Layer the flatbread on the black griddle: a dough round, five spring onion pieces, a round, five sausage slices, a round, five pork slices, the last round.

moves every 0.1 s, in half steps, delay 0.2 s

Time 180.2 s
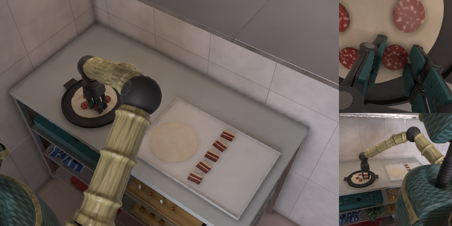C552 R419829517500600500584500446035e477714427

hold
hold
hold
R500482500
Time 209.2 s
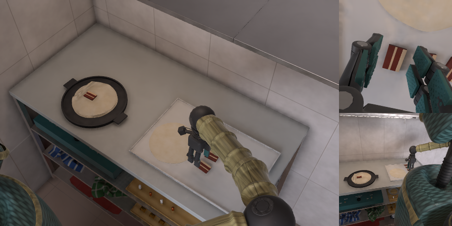C552 R525821444500600501565500576047e553719335

R500514500
R497504500
R497498500
hold
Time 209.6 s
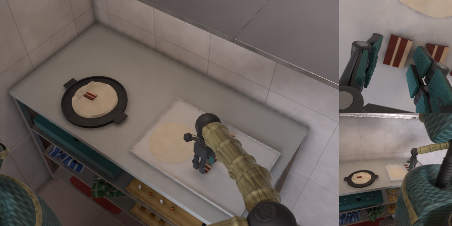C552 R529827442500600500566500575047e554722334

hold
hold
hold
R498498501
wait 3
R500510503502506499494
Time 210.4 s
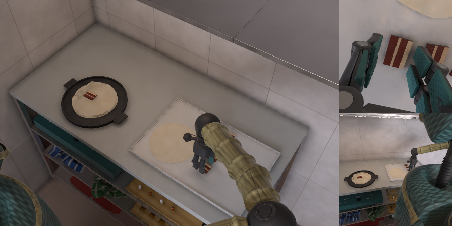C552 R528826442500600500566500575047e554722334

R500520507502510499500
R501524504500510500500
R501520502500508500500
R500514500500506500500
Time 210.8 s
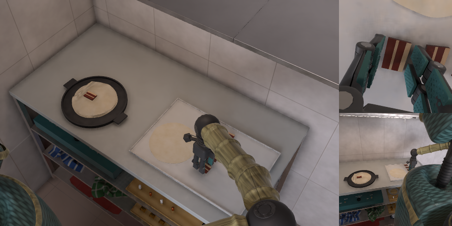C552 R529829443500600500570500572041e554722335

R498508501
hold
hold
hold
R500504500500500500489
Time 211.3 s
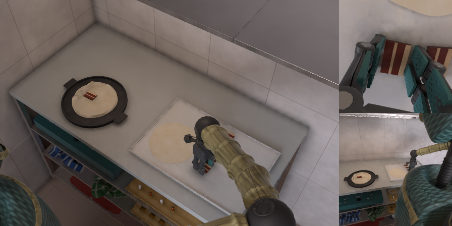C552 R529832443500600500572500569041e554723337

hold
hold
hold
R498500501
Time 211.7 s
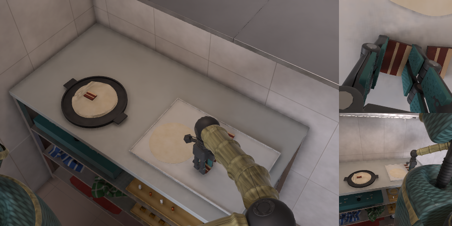C552 R529832443500600500572499569031e554723336

R498490501e502504496
R497478502
R492466503
R485462509
R478466517
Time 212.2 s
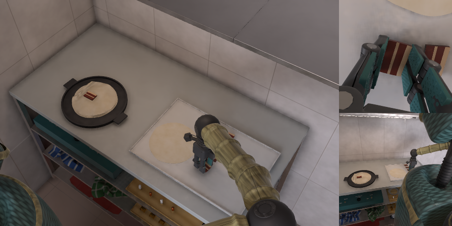C552 R529829443500600500572500569031e554723336

R481478515
R490490507
hold
hold
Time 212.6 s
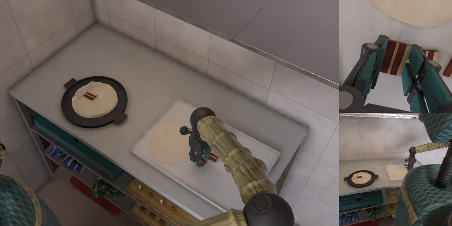C552 R525823446500600500572499569031e552719338

R483498513
R465494530500498500500e491496537
R445488550500496500500e484492558
R430486564500496500500e474486575
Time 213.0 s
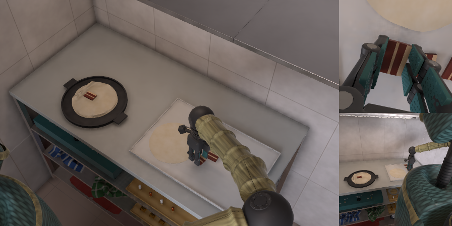C552 R522822448500600500572499569031e551718339

R421486571500496500500e467486588
R418490573500496500500e464492591
R418492573500494500500e460492589
R418494573e457494589
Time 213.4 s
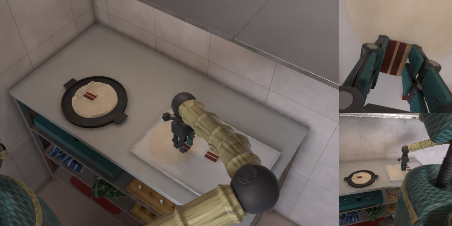C552 R507819462500600500570500572031e546716355

R419494575501496502500e454498588
R418498573501494502500e453502584
R418500573e451506583
R418500573502496499500e447506581
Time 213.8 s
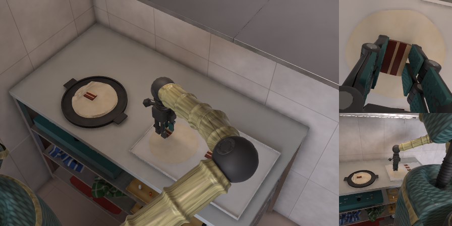C552 R489818478500600499567500574031e537714375

R418498573502494499500e443508579
R418500573e440512576
R419500575501496502500e439514575
R419500575501494502500e436516572
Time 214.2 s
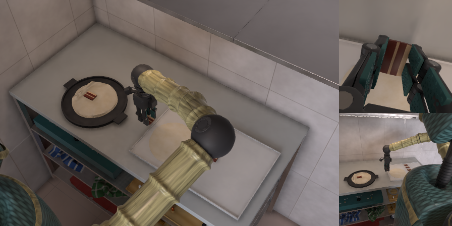C552 R471818494500600499564500577031e525716393

R419500575503494500500e432518570
R418500573502496499500e428520568
R418500573502496499500e426522564
R418500573503496500500e422522563
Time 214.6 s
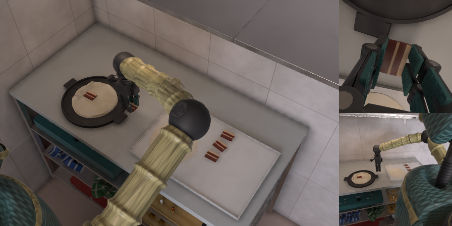C552 R453818511500600500562500579031e510719410

R420500574503496500500e421526558
R420500574502496499500e415532557
R420504574502494499500e411536555
R422510570e412538550
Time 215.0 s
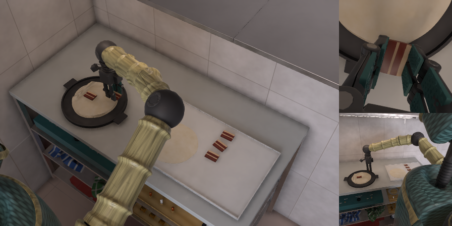C552 R435818527500600500559500581031e493725424

R440522556503496500500
R458532540503494500500
R480534523
R496530508502498499500
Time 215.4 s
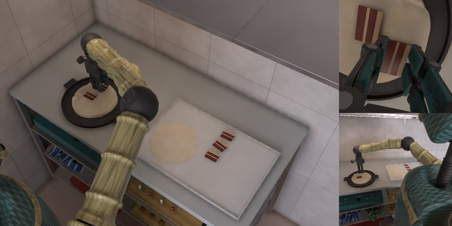C552 R420822540500600500556500583031e474734435

R503516500
hold
hold
hold
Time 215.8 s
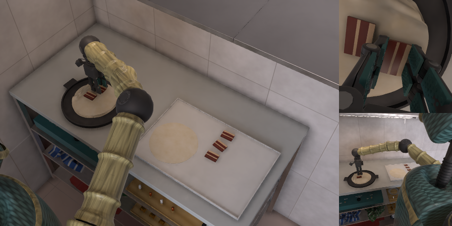C552 R418827542500600500555500584031e470738438

hold
hold
hold
R502500499
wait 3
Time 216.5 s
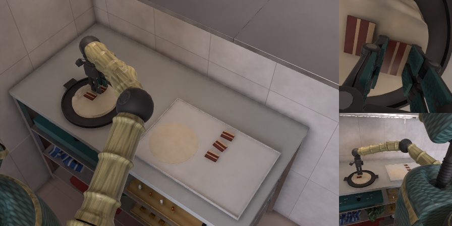C552 R419827542500600500555500584031e470738438

R500500500500500500510
hold
hold
hold
hold
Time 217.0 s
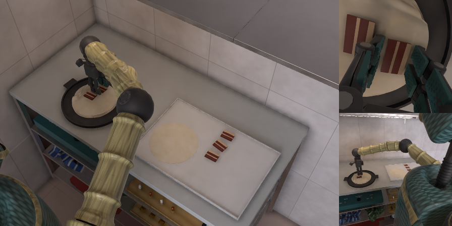C552 R419827542500600500555500584041e470738438

hold
R500480500
R506462495e511480491
R536458472e549468475
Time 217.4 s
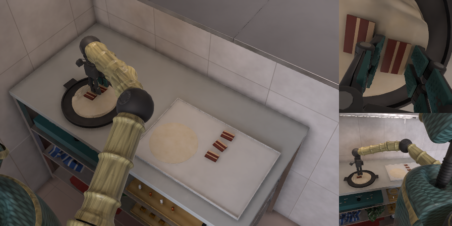C552 R419827542500600500555500584041e470738438

R570470446500500500506e584460458
R590482436e597460448
R590492433e593468447
R588498435498500501500e589474445
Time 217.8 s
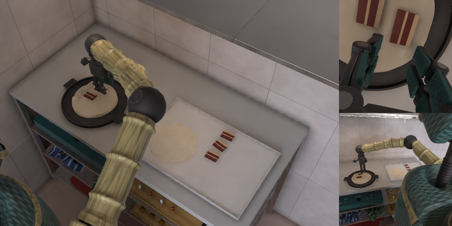C552 R429819535501600501555499584047e480731432

R588500435e585478443
R590500433e581480441
R588500435e576482439
R588500435e572486437
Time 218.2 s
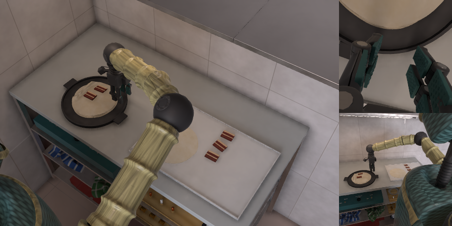C552 R448818521500600501555499584047e499724420

R588502435e568488435
R588500437e566488432
R587498436e563490431
R586500434e561492428
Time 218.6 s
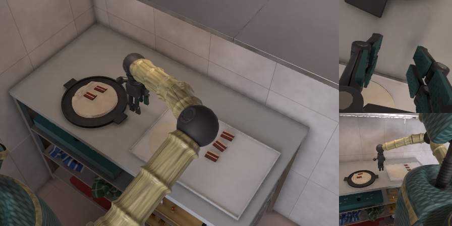C552 R467819506500600501555499584047e516721406

R587500436e558496428
R588500437e554496426
R587500436e551498425
R587500436e549500422
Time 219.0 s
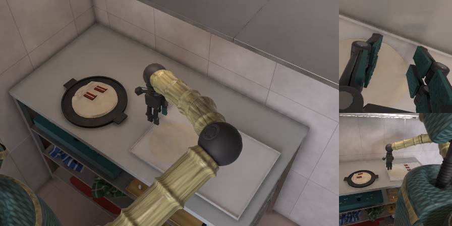C552 R487818492500600501555499584047e529719390

R587500436e546502422
R587500436e542504423
R585498437e539506422
R585500437e536508422
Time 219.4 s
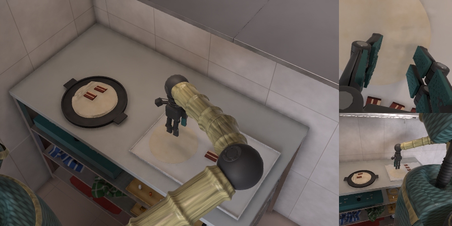C552 R506819478500600501555499584047e540719372

R585502437e533510422
R584504438e528510425
R579508442e525514431
R563520454
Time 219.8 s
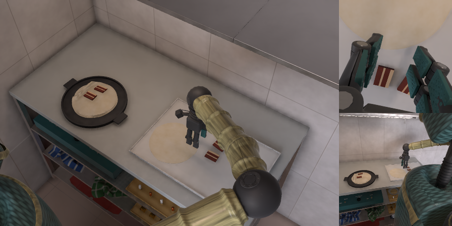C552 R525819464500600501555499584047e548721355

R546530467
R524532482
R508526494500502500500
R498514501
